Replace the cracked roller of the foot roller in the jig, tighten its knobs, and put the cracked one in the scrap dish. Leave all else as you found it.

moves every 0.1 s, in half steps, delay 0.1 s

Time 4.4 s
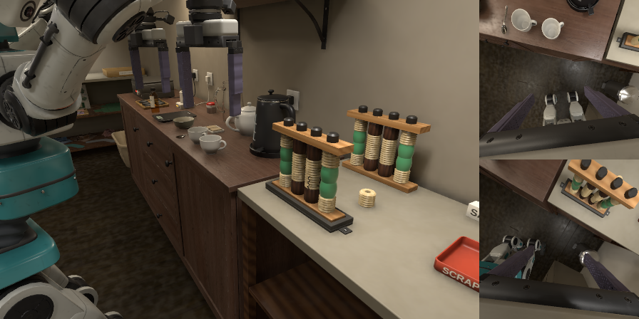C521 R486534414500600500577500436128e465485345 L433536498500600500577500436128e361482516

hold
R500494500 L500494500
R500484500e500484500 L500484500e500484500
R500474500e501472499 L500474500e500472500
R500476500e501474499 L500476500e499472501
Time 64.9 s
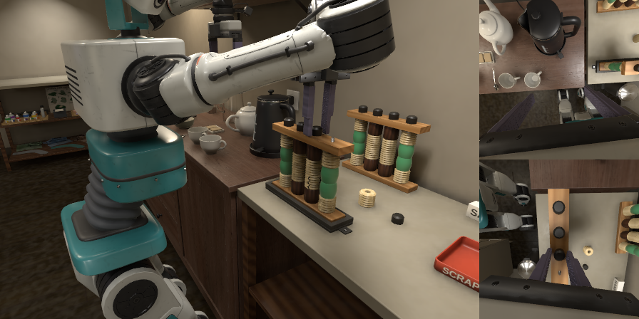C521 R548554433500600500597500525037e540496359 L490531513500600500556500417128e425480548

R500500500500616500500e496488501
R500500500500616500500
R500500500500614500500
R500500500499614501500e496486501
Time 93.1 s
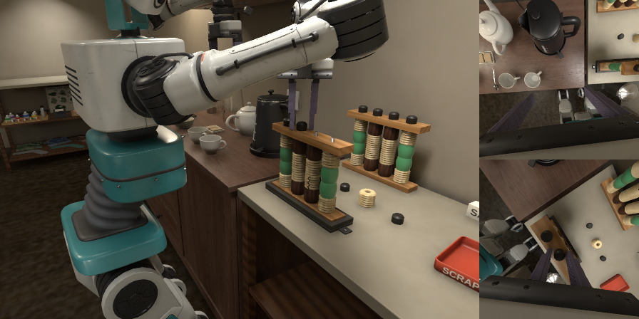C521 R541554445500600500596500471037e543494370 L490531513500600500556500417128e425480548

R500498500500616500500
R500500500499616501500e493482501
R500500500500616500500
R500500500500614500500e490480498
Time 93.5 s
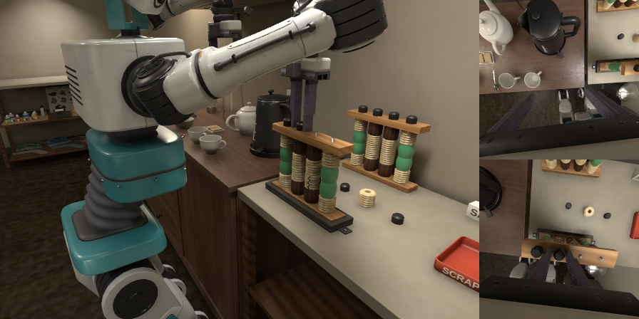C521 R541554445500600500538500408037e541490370 L490531513500600500556500417128e425480548

R500500500500614500500
R500500500500616500500
R499500501500608500463e493482498
R500500500500566500500
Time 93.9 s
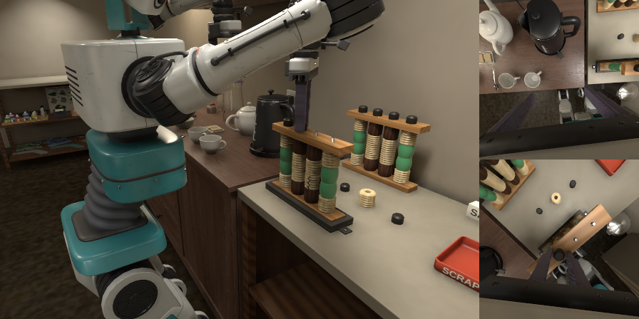C521 R541554445500600500453500412037e540486370 L490531513500600500556500417128e425480548

R500500500500522500500
R500500500
hold
hold
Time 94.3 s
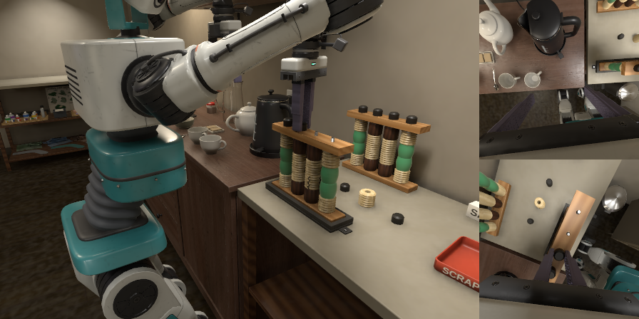C521 R541554445500600500429500429027e539485370 L490531513500600500556500417128e425479548

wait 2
R500500500500452500500
R500500500500402500500e507516499
R500500500500386500500
R500500500501386501500
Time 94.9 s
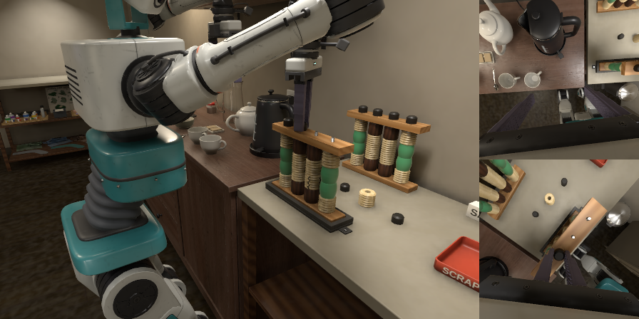C521 R541554445500600500459500409027e540486370 L490531513500600500556500417128e425480548

R500500500501384501500e506516497
R500500500501384501500
R500500500501386501500
R500500500501386501500e506514500
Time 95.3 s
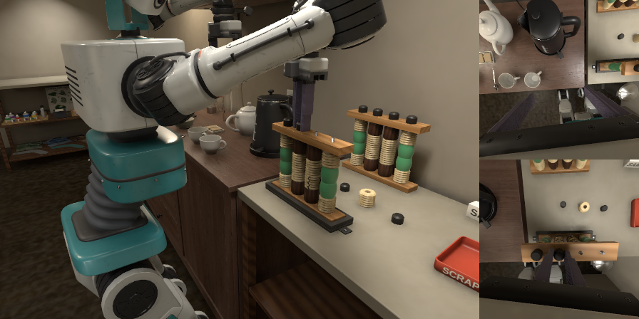C521 R541554445500600500544500410027e541490370 L490531513500600500556500417128e425480548

R500500500501384501500
R499500501501384501500
R499500501501384501500e506514500
R499500501501384501500
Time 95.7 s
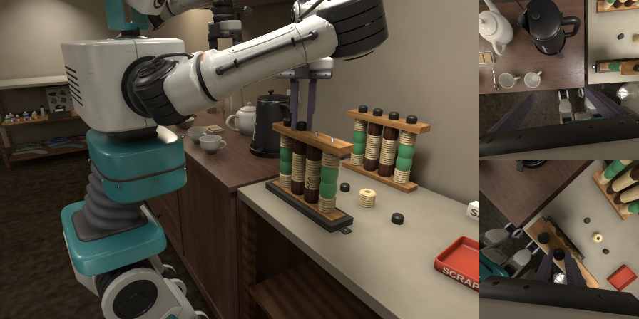C521 R541554445500600500597500477027e543494370 L490531513500600500556500417128e425480548

R499500501501386501500
R499500501500386503500e504512504
R499500501499384501500
R499500501500384500500
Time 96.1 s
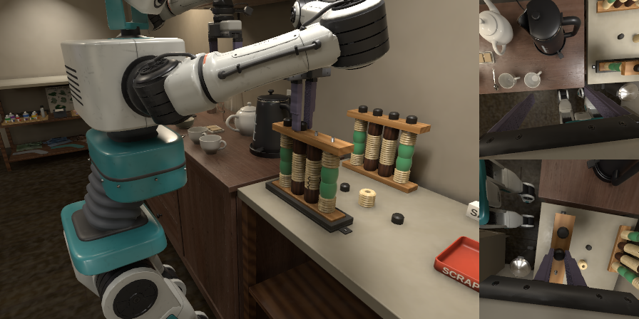C521 R541554445500600500580500560027e544497370 L490531513500600500556500417128e425480548

R499500501499384501500e504512501
R499500501499384501500
R497500500499384501500
R497500500499384501500e503508503
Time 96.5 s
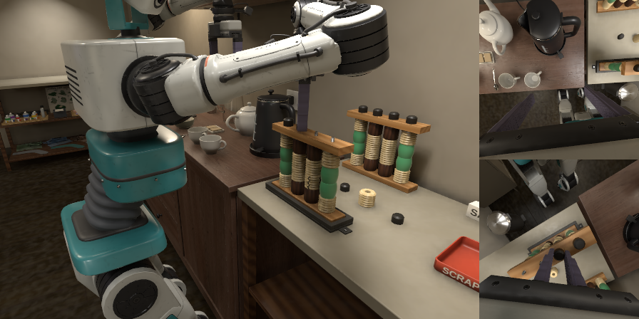C521 R541554445500600500504500600027e545500371 L490531513500600500556500417128e425480548

R497500500499384501500
R497500500500386500500
R497498500500386500500e503510503
R499500499500392500510
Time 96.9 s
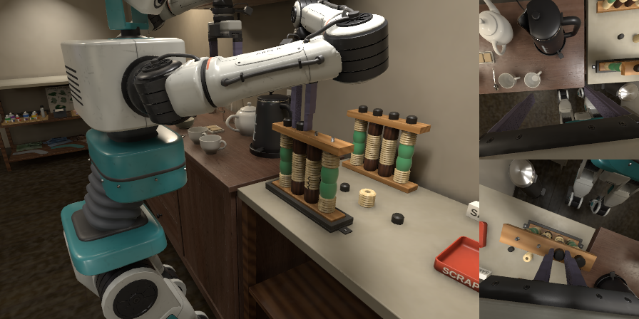C521 R541554445500600501426500567027e546503371 L490531513500600500556500417128e425480548

R499500499500432500500
hold
R500500500
R501500501500508500500
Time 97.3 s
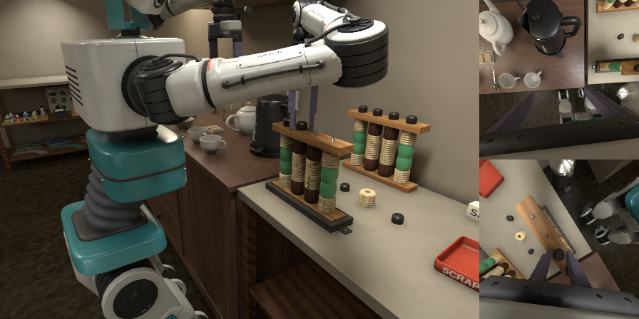C521 R541554445500600500402500522037e546504372 L490531513500600500556500417128e425480548

R500500500499548501500
R500500500500592500500e496484499
R500500500500612500500
R500498500500616500500
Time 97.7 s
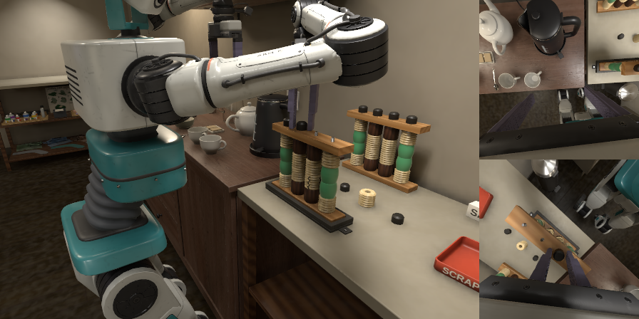C521 R541554445500600500416500555037e546503372 L490531513500600500556500417128e425480548

R500500500500616500500e497490497
R500500500500614500500
R500500500500614500500e496484499
R500500500500616500500
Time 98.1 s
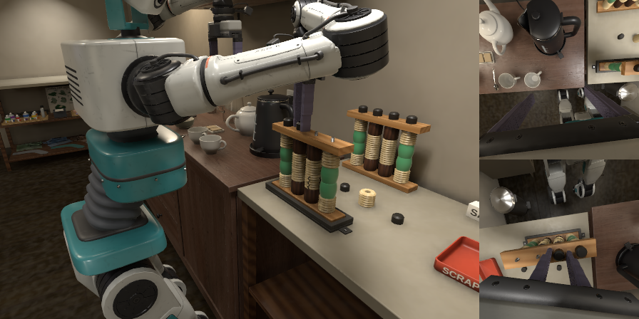C521 R541554445500600500489500599037e545501371 L490531513500600500556500417128e425480548

R500500500500616500500
R500500500499616501500e494484500
R500500500499616501500
R500498500500614500500
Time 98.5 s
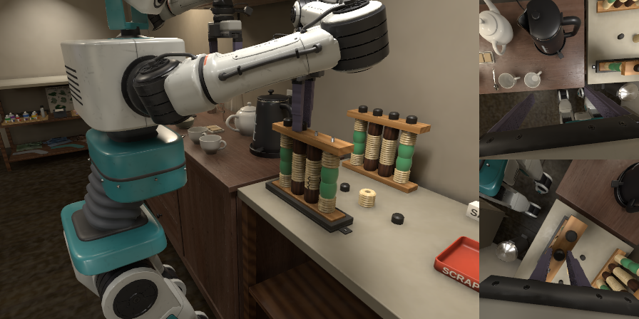C521 R541554445500600500570500572037e544497371 L490532513500600500556500417128e425480548

R500500500500614500500e496486499
R500500500500616500500
R500500500500616500500e494484500
R500500500500614500500
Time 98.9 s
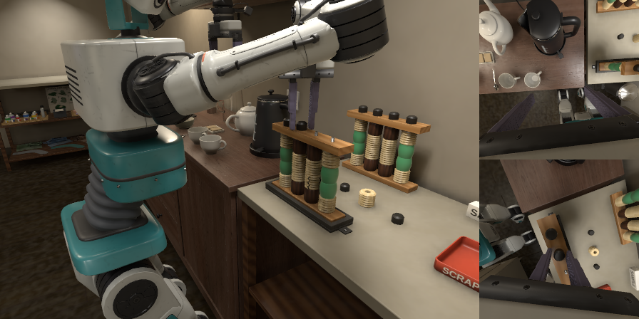C521 R541554445500600500600500492037e543495370 L490531513500600500556500417128e425479548

R500500500500614500500e493482501
R500500500500616500500
R500500500500616500500
R500500500500614500500e492480500
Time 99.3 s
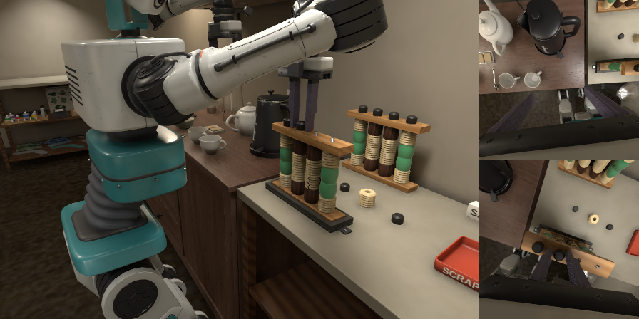C521 R541554445500600500557500418037e542491370 L490531513500600500556500417128e425480548

R500500500500614500500
R500498500500616500500
R500500500500616500500e492482500
R500500500500606500463
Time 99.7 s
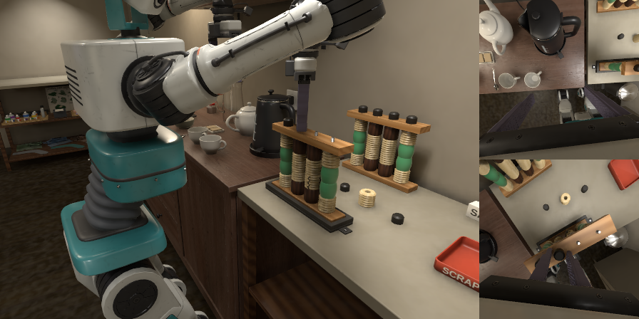C521 R541554445500600500474500404037e540487370 L490531513500600500556500417128e425480548

R500500500501566501500
R500500500
R500500500500504500500
hold
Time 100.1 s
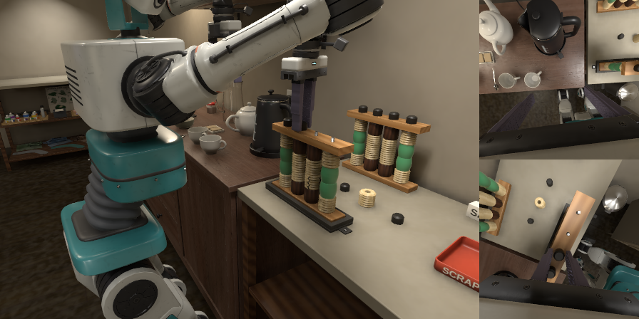C521 R541554445499600500430500429027e539485370 L490531513500600500556500417128e425480548

hold
hold
hold
R500500500500450500500
R500500500500402500500e506512500
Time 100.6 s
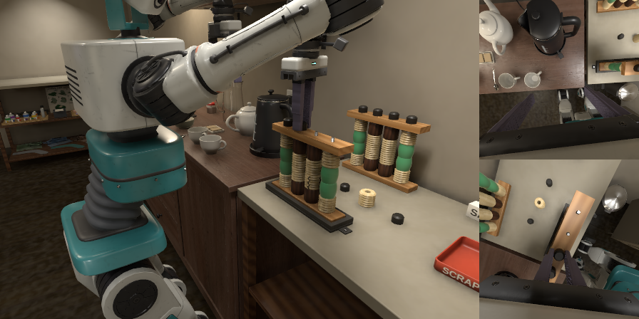C521 R541554445500600500433500426027e539485370 L490531513500600500556500417128e425480548

R500500500500386500500
R500500500500384500500
R500500500500384500500e507516499
R500500500500386500500
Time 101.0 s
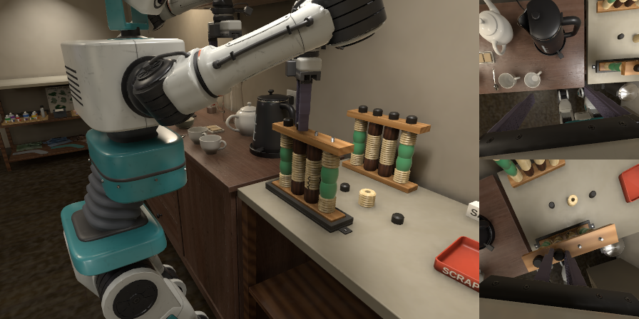C521 R541554445500600500513500401027e541489370 L490531513500600500556500417128e425480548

R500500500500386500500
R500500500501384501500e506514500
R500500500500384500500
R499500501500384500500
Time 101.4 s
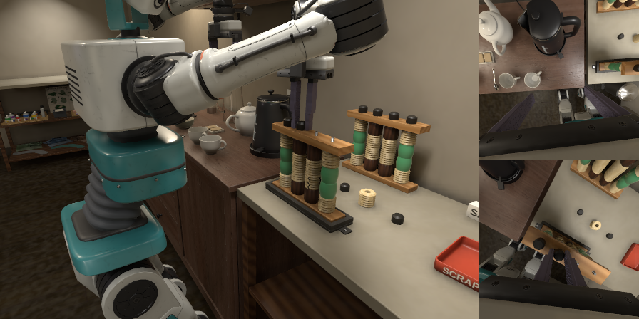C521 R541554445500600500585500447027e542492370 L490531513500600500556500417128e425480548

R499500501501386501500e506516500
R499500501501386501500
R499500501500384500500e504512501
R499500501500384500500
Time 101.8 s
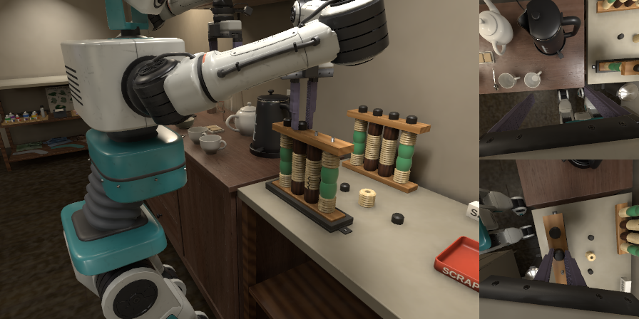C521 R541554445500600500595500531027e544496370 L490531513500600500556500417128e425480548

R499500501499384501500
R499500501499384501500e504512501
R499500501500384500500
R499500501500384500500
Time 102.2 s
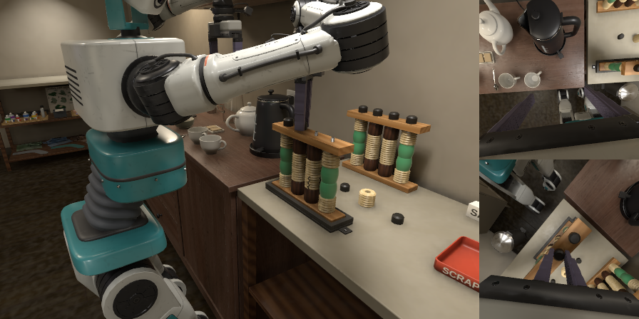C521 R541554445500600500537500593027e545499371 L490531513500600500556500417128e425480548

R499500501499386501500e504512504
R499500501499386501500
R497500500500384500500e503510503
R499500499500384500500
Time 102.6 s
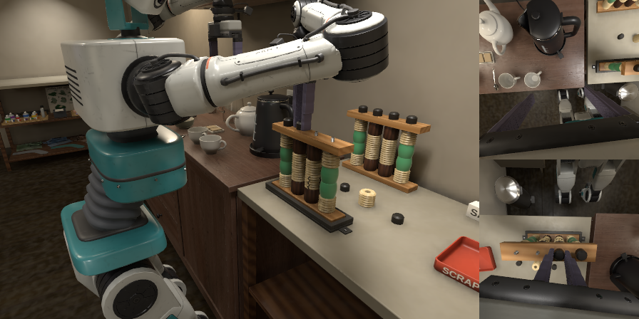C521 R541554445500600500452500588027e545502371 L490531513500600500556500417128e425480548

R500500500499384501500e503508506
R500500500499392501510
R500500500500434500500
R500500500500478500500
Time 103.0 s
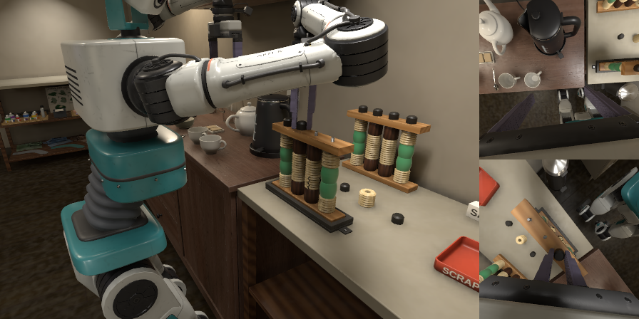C521 R541554445500600500403500526027e546504372 L490531513500600500556500417128e425480548

hold
R500500500500508500500
R500500500500548500500
R500500500500592500500e496484496
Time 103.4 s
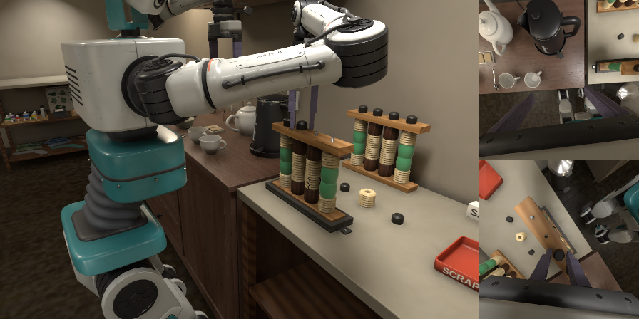C521 R541554445500600500404500529037e546504372 L490531513500600500556500417128e425480548

R500500500500612500500
R500498500500616500500
R500500500500616500500
R500500500500616500500e496484499
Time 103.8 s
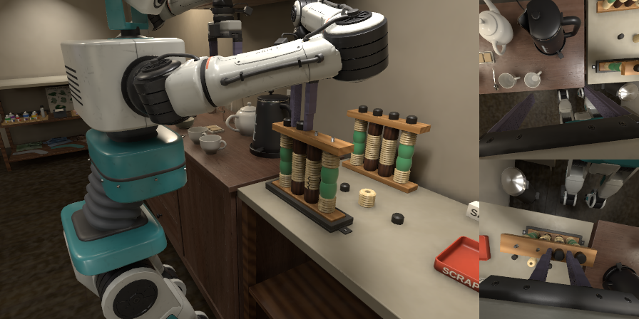C521 R541554445500600500458500591037e546502371 L490531513500600500556500417128e425480548

R500500500500614500500
R500500500500614500500
R499500499500616500500e496488499
R499500499499616501500
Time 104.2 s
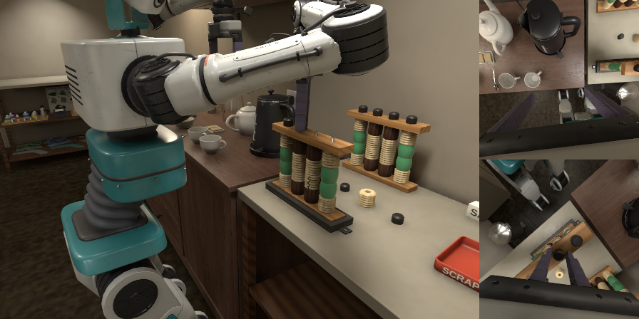C521 R541554445500600500542500591037e545499371 L490531513500600500556500417128e425479548

R500500500500614500500e494482500
R501500501500614500500
R500498500500616500500
R500500500500616500500e494484500
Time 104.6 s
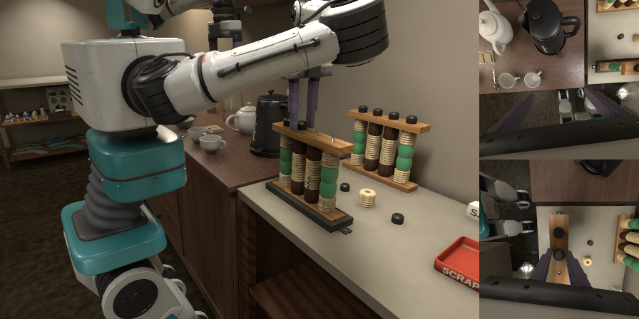C521 R541554445500600500597500525037e544496370 L490531513500600500556500417128e425479548

R499500501500614500500
R500500500499614501500e493482498
R500500500499616501500
R500500500500616500500
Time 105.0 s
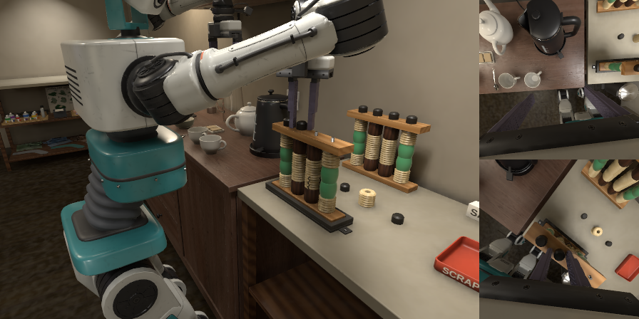C521 R541554445500600500581500441037e542493370 L490531513500600500556500417128e425480548

R500500500500616500500e493484496
R500500500500614500500
R500500500500614500500
R500500500500608500463e492482497
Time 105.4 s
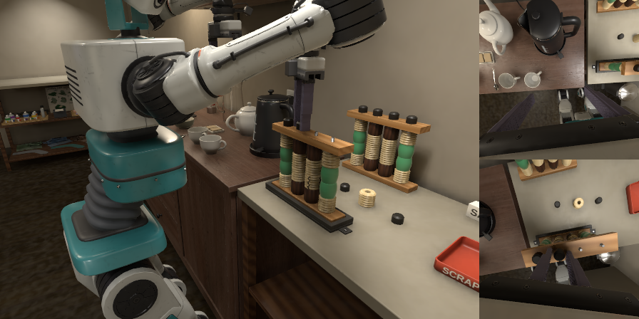C521 R541554445500600500507500400037e541489370 L490531513500600500556500417128e425480548

R500500500500566500500
R500498500500522500500
R500500500
hold
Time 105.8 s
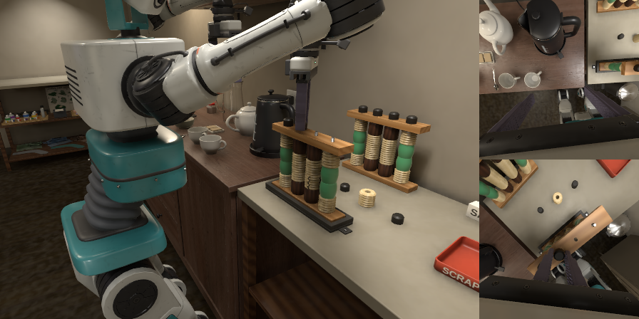C521 R541554445500600500466500406027e540487370 L490531513500600500556500417128e425480548

hold
R500500500500492500500
R500500500500452500500
R500500500500408500500
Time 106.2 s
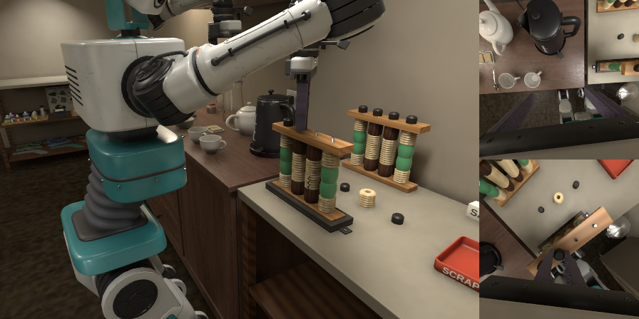C521 R541554445500600500473500404026e540487370 L490531513500600500556500417128e425480548

R500500500500388500500e507514499
R500500500500386500500
R500500500500384500500
R500500500500384500500e506516500
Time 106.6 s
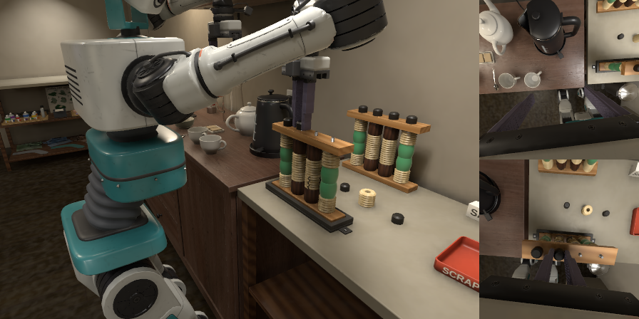C521 R541554445500600500554500416026e542490370 L490531513500600500556500417128e425479548

R500500500500386500500
R500500500500386500500e504512501
R499500501501384501500
R499500501500384500500
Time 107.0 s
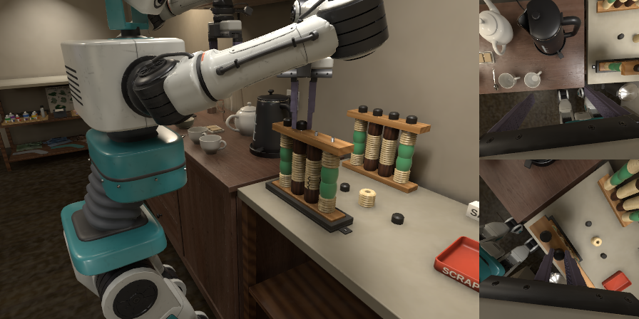C521 R541554445500600500599500487026e543494370 L490531513500600500556500417128e425480548

R499500501500384500500e504512501
R499500501501384501500
R499500501500384500500
R499500501500384500500e503508503
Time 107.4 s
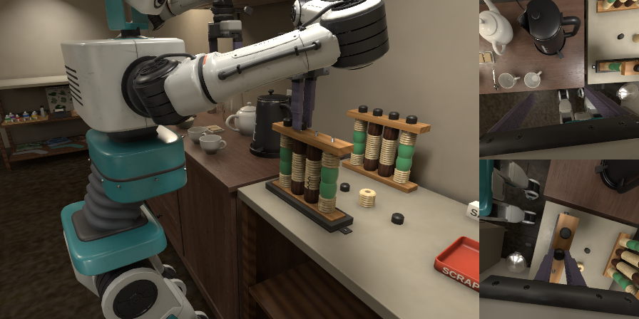C521 R541554445500600500573500569026e544497370 L490531513500600500556500417128e425480548

R499500501500384500500
R499500501500386500500
R497500500499386501500
R497500500499384501500e504512504
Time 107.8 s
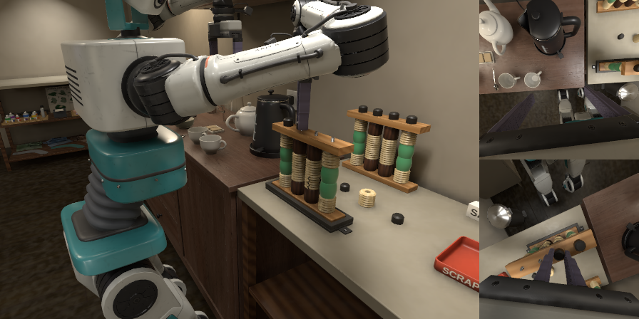C521 R541554445500600500494500600026e545500371 L490531513500600500556500417128e425480548

R497500500500384500500
R497500500500384500500e503510503
R499500499499384501500
R500500500499392501500
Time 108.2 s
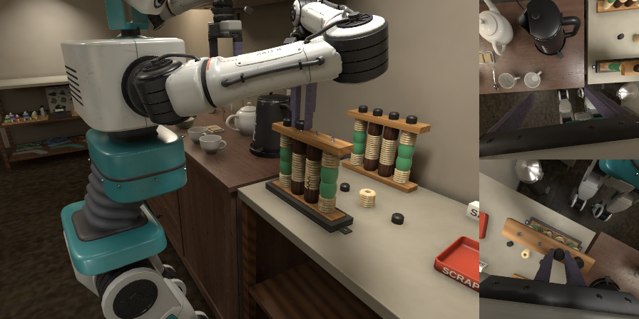C521 R541554445500600500419500558026e546503372 L490531513500600500556500417128e425480548

R499500499500434500500e500502500
R499500499500478500500
hold
hold
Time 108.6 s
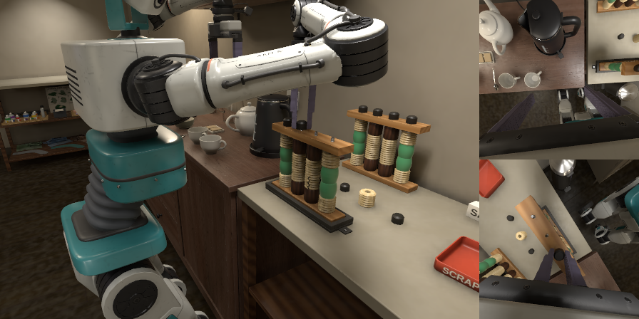C521 R541554445500600500402500522026e546504372 L490531513500600500556500417128e425480548

R500500500499500501511
hold
R499500499500500500500
hold
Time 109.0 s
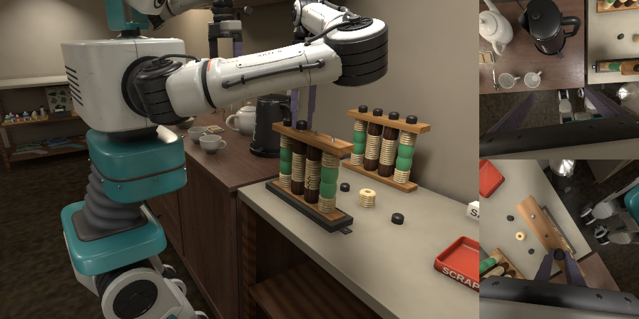C521 R541554445500600500402500522026e546504372 L490531513500600500556500417128e425480548

hold
hold
R501500501500508500500
R500500500500548500500
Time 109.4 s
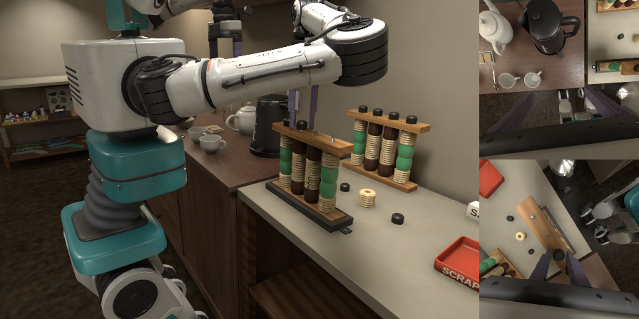C521 R541554445500600500403500522037e546504372 L490531513500600500556500417128e425480548

R500500500500592500500
R500500500500612500500e497488500
R500500500500616500500
R500500500500616500500e496484499
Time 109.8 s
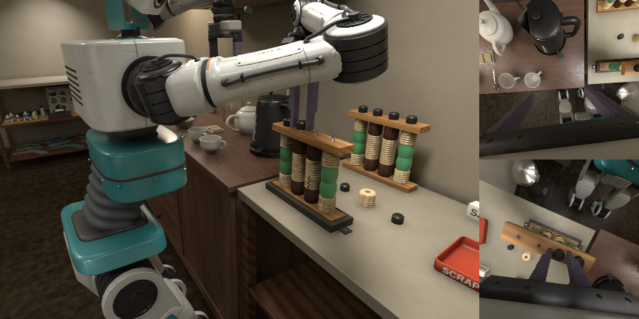C521 R541554445500600500439500579037e546503372 L490531513500600500556500417128e425480548

R500500500500614500500
R500500500500614500500
R500500500500616500500e496486499
R500500500500616500500
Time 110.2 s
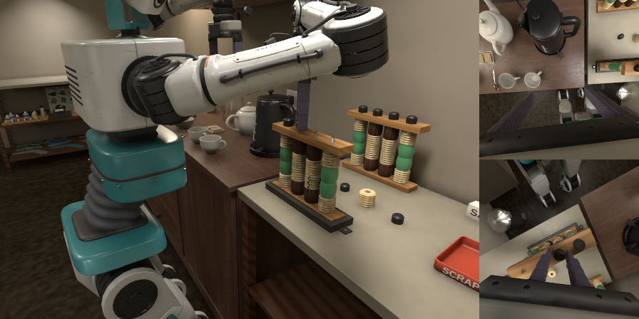C521 R541554445500600500522500598037e545500371 L490531513500600500556500417128e425480548

R500500500500614500500e494482500
R500500500499614501500
R500498500500616500500
R500500500500616500500e494486497
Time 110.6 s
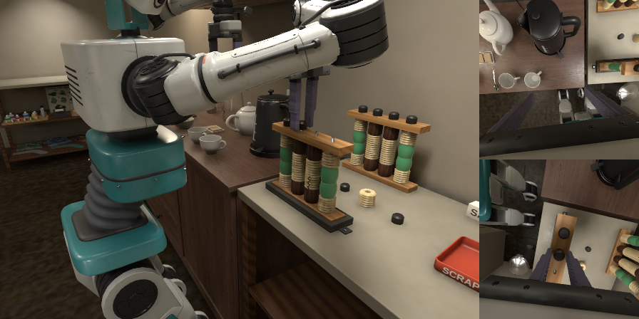C521 R541554445500600500589500546037e544497371 L490531513500600500556500417128e425480548

R500500500500616500500
R500500500500614500500
R500500500500614500500e494484497
R500500500500616500500
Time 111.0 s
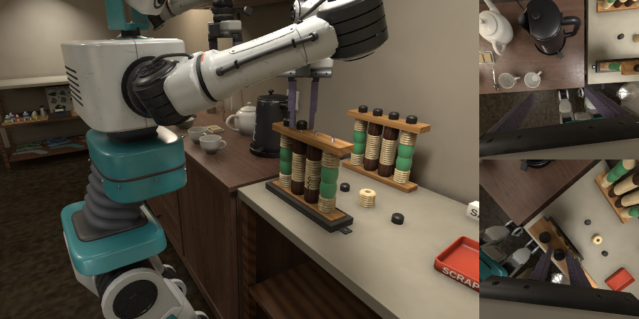C521 R541554445500600500592500461037e543494370 L490531513500600500556500417128e425480548

R500500500500616500500e493482498
R500500500500614500500
R500500500500614500500
R500500500500616500500e492482497
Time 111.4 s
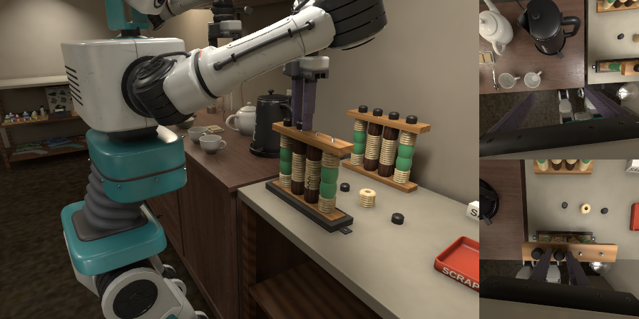C521 R541554445500600500528500404037e541490370 L490531513500600500556500417128e425480548

R500500500500608500463
R500500500500566500500
R500500500500522500500
hold
